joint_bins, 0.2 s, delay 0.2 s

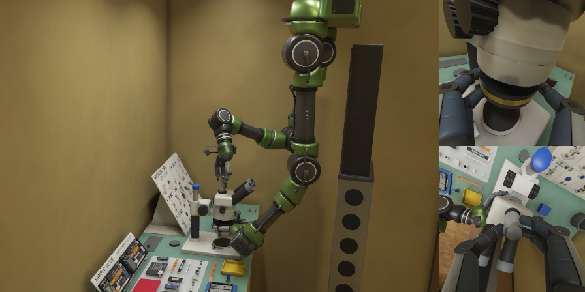R joints -37 7 105 40 -109 102, 377 79 1077, 4 -3 -100, 64 -77 4, 22, tips 0 -19 144, 12 21 146, -12 19 146. L joints 18 -10 50 83 -92 -40, 364 77 884, 77 -62 -16, -61 -79 10, 71, tips 0 46 145, 12 -53 147, -12 -32 146. Torso joints 832. Base. Camera -105 1579 1591, 31 -92 -23, -95 -32 3

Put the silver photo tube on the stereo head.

128 127 126 127 131 127 15 128 128 128 128 128 128 128 128 128 128 128 128 128 128 128 113 128 128 128 128 128 128 128 128 128 128 128 128 128
